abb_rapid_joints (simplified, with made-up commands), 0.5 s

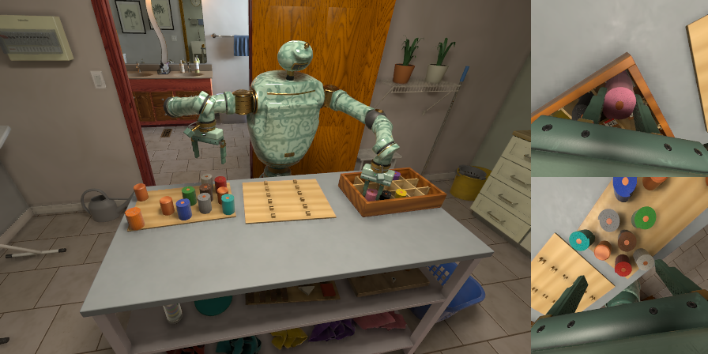R joints 98 89 -72 116 -131 133 -161, 371 -451 1032, -1 0 -100, -65 -76 1, 110. L joints 93 18 -85 56 117 -107 20, 630 156 901, 0 0 -100, -79 -61 0, 41. Torso joints 280. Base. Camera 1261 -537 1492, -80 29 -53, 33 94 2
T_ROB_R: MoveAbsJ [97.6,89.3,-71.8,115.9,-131.4,132.7,-160.8], v10, fine, tool0;
T_ROB_R: g_MoveTo 110.0;
T_ROB_L: MoveAbsJ [92.6,17.9,-85.3,56.2,116.8,-107.1,20.0], v10, fine, tool0;
T_ROB_L: g_MoveTo 41.3;
Set_torso [279.6];
Set_base [0.0,0.0,0.0];

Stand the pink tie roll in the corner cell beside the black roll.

T_ROB_L: MoveAbsJ [90.6,17.6,-85.2,55.4,114.4,-104.8,18.4], v40, fine, tool0;
T_ROB_L: g_MoveTo 41.0;
Set_base [-0.1,-0.1,0.0];
